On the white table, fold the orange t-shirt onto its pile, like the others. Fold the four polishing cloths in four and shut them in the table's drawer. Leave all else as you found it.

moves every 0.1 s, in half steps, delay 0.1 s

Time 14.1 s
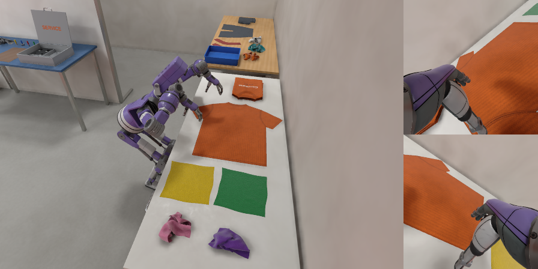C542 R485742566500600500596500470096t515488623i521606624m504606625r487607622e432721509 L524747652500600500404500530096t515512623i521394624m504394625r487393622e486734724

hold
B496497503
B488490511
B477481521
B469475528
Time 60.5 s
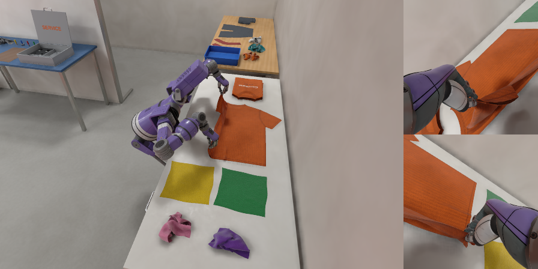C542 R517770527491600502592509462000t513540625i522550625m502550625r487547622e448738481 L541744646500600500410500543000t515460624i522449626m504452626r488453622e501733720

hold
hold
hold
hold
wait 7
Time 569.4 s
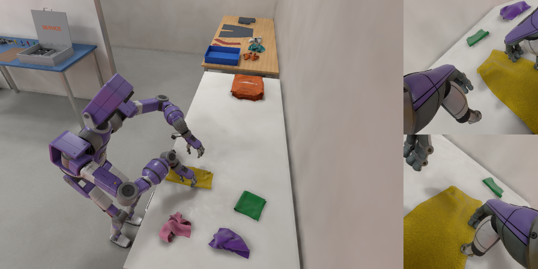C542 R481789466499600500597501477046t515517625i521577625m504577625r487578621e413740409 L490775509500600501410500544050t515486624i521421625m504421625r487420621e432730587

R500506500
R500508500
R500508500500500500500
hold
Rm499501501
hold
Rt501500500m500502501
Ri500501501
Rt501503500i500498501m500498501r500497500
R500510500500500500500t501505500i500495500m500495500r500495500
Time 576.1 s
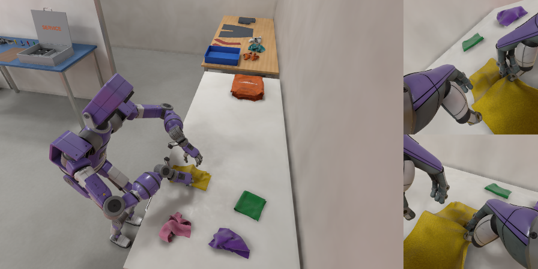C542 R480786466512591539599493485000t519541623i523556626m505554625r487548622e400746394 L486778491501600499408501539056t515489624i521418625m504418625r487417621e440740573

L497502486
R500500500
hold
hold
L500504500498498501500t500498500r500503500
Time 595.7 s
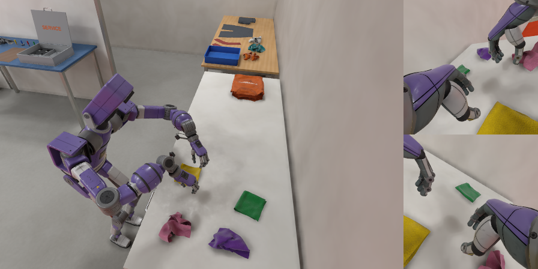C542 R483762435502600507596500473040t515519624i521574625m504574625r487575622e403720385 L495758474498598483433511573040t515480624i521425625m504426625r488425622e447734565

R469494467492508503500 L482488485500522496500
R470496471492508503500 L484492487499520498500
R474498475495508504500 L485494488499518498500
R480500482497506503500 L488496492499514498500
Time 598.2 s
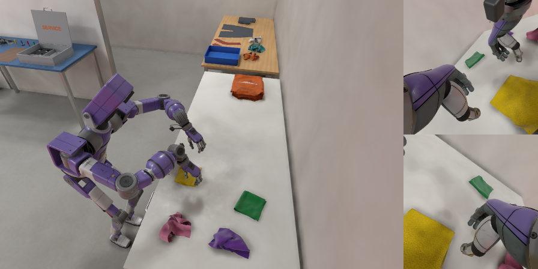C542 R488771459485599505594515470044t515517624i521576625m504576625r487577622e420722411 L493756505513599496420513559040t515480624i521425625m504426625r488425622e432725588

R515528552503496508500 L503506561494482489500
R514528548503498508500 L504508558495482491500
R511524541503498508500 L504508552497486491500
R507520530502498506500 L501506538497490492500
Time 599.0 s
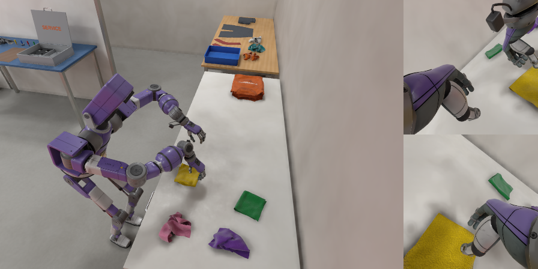C542 R492779473477597507593524473044t515517624i521576625m504576625r487577622e424724425 L494758522525597495413525543040t515480624i521425625m504426625r488425622e420717599

hold
R500500500
R500504500
R500508500
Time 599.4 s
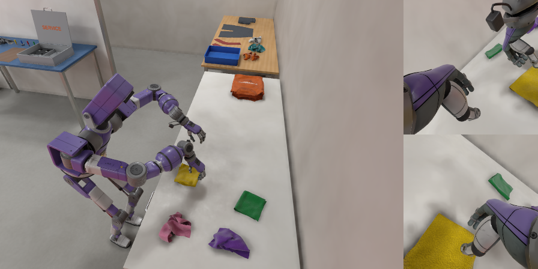C542 R492779473477597507593524473044t515517624i521576625m504576625r487577622e424724425 L494758522525597495413525543040t515480624i521425625m504426625r488425622e419716599

R500514500
R500520500
R500522500
R500522500
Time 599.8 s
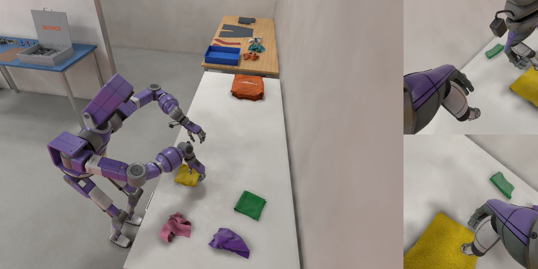C542 R492783473477597507593524473044t515517624i521576625m504576625r487577622e423726426 L494758522525597495413525543040t515480624i521425625m504426625r488425622e419717599

R500522500
R500522500
R500518500
R500510500
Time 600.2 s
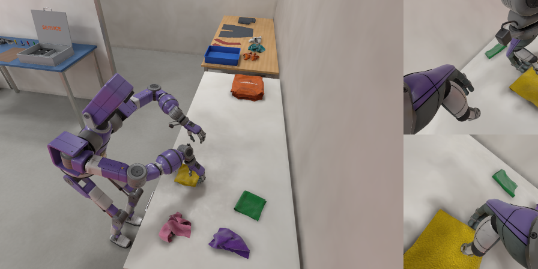C542 R492787473477597507593524473044t515517624i521576625m504576625r487577622e423728426 L494758522525597495413525543040t515480624i521425625m504426625r488425622e420717599

R500504500
R500502500
hold
hold
Rt500503500i500497500m500497500r500497500
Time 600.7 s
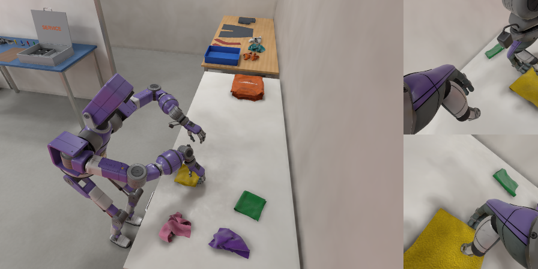C542 R492788473477597507593524473044t515518624i521576625m504576625r487577622e423729427 L494758522525597495413525543040t515480624i521425625m504426625r488425622e420717599

R500500500499500498500t500505500i500495500m500495500r500495500
R500502500t500505500i500495500m500495500r500495500
R500502500499500496500t500504500i500495500m500495500r500495500
Rt500504500i500495500m500495500r500495500
Ri500495500m500495500r500495500
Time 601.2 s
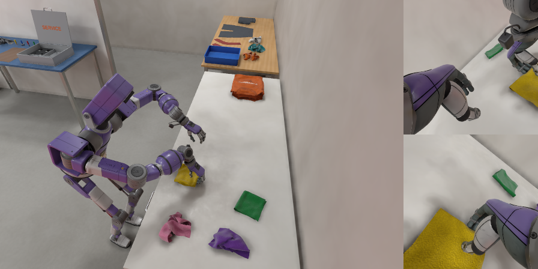C542 R492788473479598506594522473033t515523624i521570625m504570625r487571622e423729426 L494758522525597495413525543040t515480624i521425625m504426625r488425622e420717599

R500502500499500498500t500504500i500495500m500495500r500495500
Rt500504500i500495500m500495500r500495500
R498502501499498498500t500504500i500495500m500495500r500495500
R498500501499500496500t500504500i500494500m500495500r500495500
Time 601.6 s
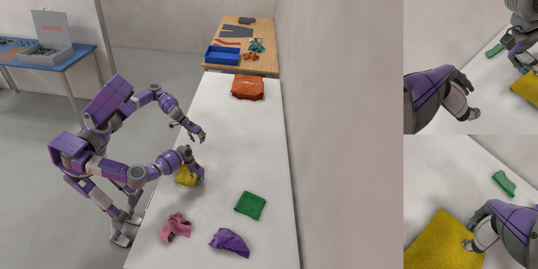C542 R492788473480598505594521473022t515527624i521564626m504564625r487565622e423729426 L494758522525597495413525543040t515480624i521425625m504426625r488425622e419717599

R500502500t500504500i500494500m500495500r500495500
R500502500499500498500t500504500i500494500m500495500r500495500
Rt500504500i500494500m500495500r500495500
R500502500501500497500t500505500i500494500m500494500r500495500
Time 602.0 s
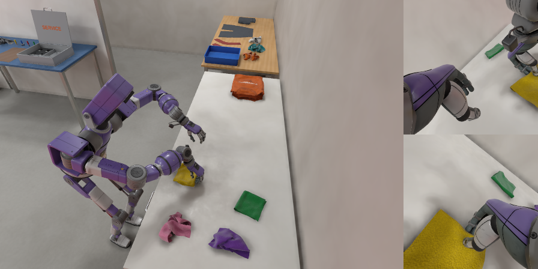C542 R492789473482598505594519473012t515531624i521557626m504558626r487559622e423729425 L494758522525597495413525543040t515480624i521425625m504426625r488425622e419717599

R499502498500500496500t500505500i500493500m500494500r500495500
R499502498t500506500i500493499m500494500r500494500
Rt500507499i500492498m500493499r500494500
Rt500504499i500494498m500495499r500494500
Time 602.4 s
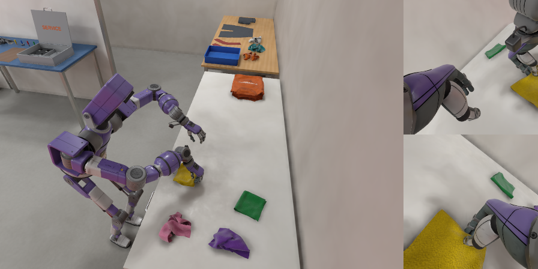C542 R492789473484599505595517473005t515533625i521553626m504553627r487552622e422730424 L494758522525597495413525543040t515480624i521425625m504426625r488425622e419717599

Rt502518494i499488495m501494496
Rt504531487i497482492m501491495
Rt506541480i497479489m501488493
hold
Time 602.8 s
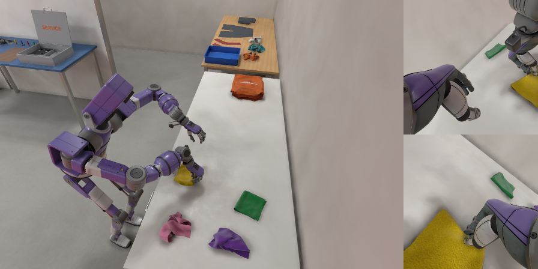C542 R492789473483598505595517473000t514534625i522548625m504551626r487548622e422730424 L494758522525597495413525543040t515480624i521425625m504426625r488425622e419717599

hold
hold
R500502500
hold
R500498500
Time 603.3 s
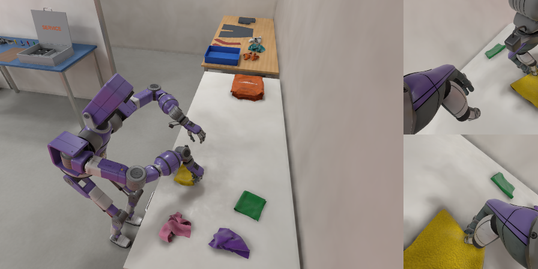C542 R492789473483598505595517473000t514535625i521549625m507552626r487548622e422730424 L494758522525597495413525543040t515480624i521425625m504426625r488425622e420717599

R497492499
R496482500499500503500 L500500500499500498500
R496470500 L500500500499500496500
R494460500501500502500 L500502500499500496500
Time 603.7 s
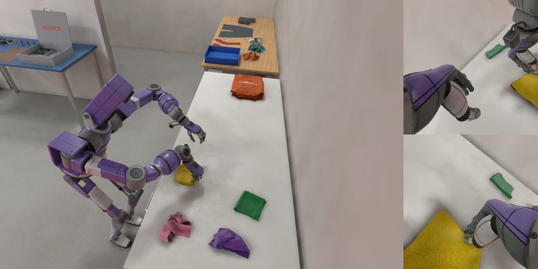C542 R491785473482598504595518473000t514536625i521549625m508552626r487547622e423728424 L494758522527596494414526543040t515480624i521425625m504426625r488425622e419716599

R490454497501500504500 L500502500499500496500
R490452497 L500500500500498494500
R490450495 L500500500500498494500
R488452496 L500500500498498494500
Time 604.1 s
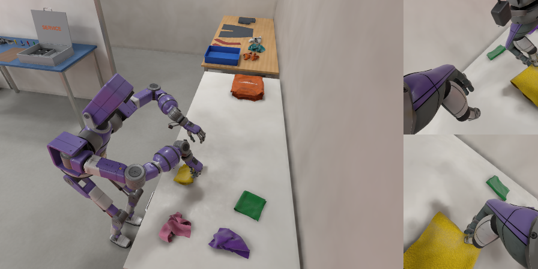C542 R489775473481598505594520473000t514536625i521549625m508552626r487547622e423723421 L494758522530595494414530542040t515480624i521425625m504426625r488425622e418716599

R486450497500498500500 L502502499495496493500
R487452494 L502504499497494492500
R486452492499498498500 L502504499497496492500
R486452492 L504506499497496492500
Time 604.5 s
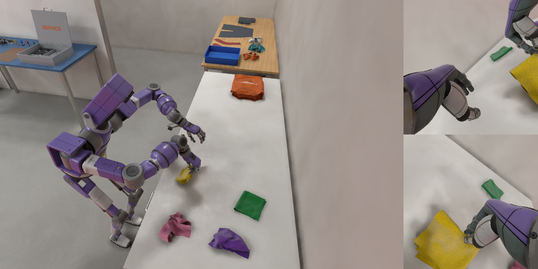C542 R486765472482598505595519475000t514536625i521549625m508552626r487547622e423717417 L495759522535593493415535539040t515480624i521425625m504426625r488425622e418716600

R486452490499498498500 L504506500496496495500
R486456490 L506506500496496495500
R486460490500498500500 L506506500498496494500
R488470492500498500500e496492489 L504508499498496494500
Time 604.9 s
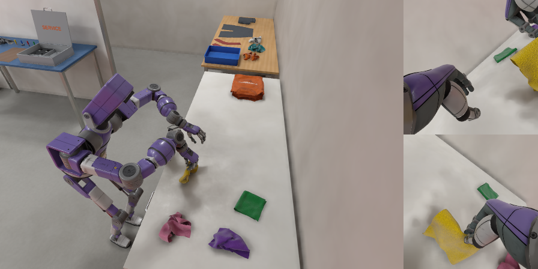C542 R483755469483598504595518476000t514536625i521549625m508552626r487547622e422713413 L496760522540591492415540535040t515480624i521425625m504426625r488425622e418717599

R492478495 L502506499
R495486498 L502502499499498498500
hold
hold
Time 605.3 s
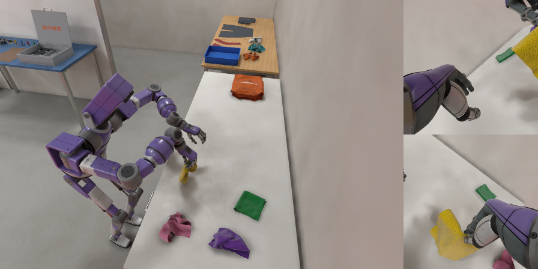C542 R482752469483598504596518476000t514536625i521549625m508552626r487547622e421712412 L497761522541591492415542534040t515480624i521425625m504426625r488425622e418718599

L500500500
hold
hold
hold
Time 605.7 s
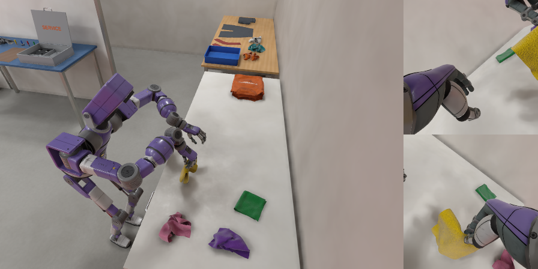C542 R482752469483598504595518476000t514536625i521549625m508552626r487547622e421712412 L497761522541591492416542534040t515480624i521425625m504426625r488425622e418718599

hold
hold
hold
hold
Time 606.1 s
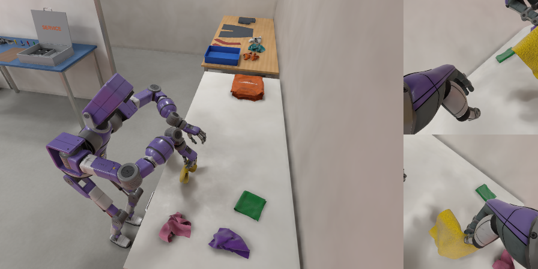C542 R482752469483598504595518476000t514536625i521549625m508552626r487547622e421712412 L497761522541591492415541534040t515480624i521425625m504426625r488425622e418718599

hold
hold
hold
hold
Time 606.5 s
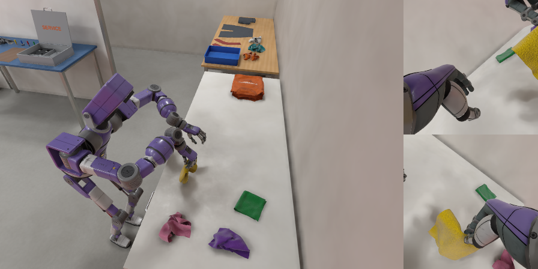C542 R482752469483598504595518476000t514536625i521549625m508552626r487547622e421712412 L497761522541591492415541534040t515480624i521425625m504426625r488425622e418718599

hold
hold
hold
hold
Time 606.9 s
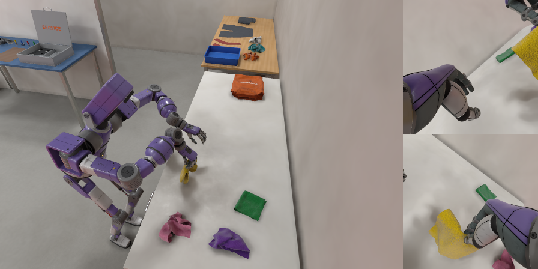C542 R482752469483598504595518476000t514536625i521549625m508552626r487547622e421712412 L497761522541591492415541534040t515480624i521425625m504426625r488425622e418718599

hold
hold
hold
hold
hold
